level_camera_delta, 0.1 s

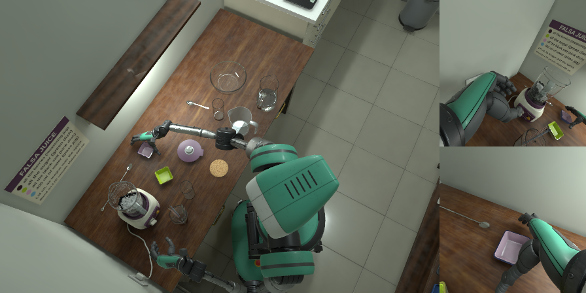R -472 1763 686, -18 86 -47, -92 1 38, 96, tips 15 -36 107, 21 129 107, 4 130 109, -13 130 105, -30 123 85. L -301 1491 170, -33 54 77, 92 0 40, 38, tips 15 -20 124, 21 -73 126, 4 -74 126, -13 -74 122, -28 -76 110. Base. Camera 1794, -4 93 37, 100 4 0

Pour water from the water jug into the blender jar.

R512467507498502501500t500500500i500500500m500500500r500500500l500502498 L500500500t500500500r500500500l500500500 B500500500
